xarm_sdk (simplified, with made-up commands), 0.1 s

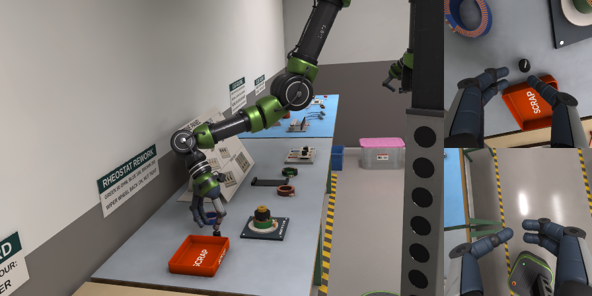R 342 -557 230, 31 -40 -86, -85 -52 -7, 13, tips 0 -16 130, 12 14 131, -12 14 130. L 230 649 52, 0 0 -100, -99 -16 0, 30, tips 0 24 145, 12 -23 146, -12 -23 146. Base. Camera -645 1242 572, 77 -58 -28, -62 -78 -9
right.set_servo_cartesian([341.6, -556.6, 230.5, -175.7, -29.9, -60.8])
right.set_gripper_position(88)
right.move_thumb(0.0, -15.7, 129.6)
right.move_index(11.5, 14.4, 130.9)
right.move_middle(-11.5, 14.5, 130.4)
left.set_servo_cartesian([230.0, 649.2, 51.5, -179.8, 0.1, -80.9])
left.set_gripper_position(202)
left.move_thumb(0.0, 24.0, 145.3)
left.move_index(11.5, -23.1, 146.2)
left.move_middle(-11.5, -22.9, 146.4)
base.move(0.0, 0.0, 0.0)

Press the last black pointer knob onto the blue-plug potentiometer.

right.set_servo_cartesian([341.7, -556.9, 230.4, -175.7, -29.9, -60.7])
right.move_thumb(0.0, -15.8, 129.7)
right.move_index(11.5, 14.8, 130.9)
right.move_middle(-11.5, 14.3, 130.4)
left.set_servo_cartesian([230.1, 648.2, 51.4, -179.9, 0.1, -80.9])
left.move_thumb(0.0, 23.3, 145.2)
left.move_index(11.5, -23.2, 146.2)
left.move_middle(-11.5, -23.1, 146.1)
base.move(0.0, 0.1, 0.0)
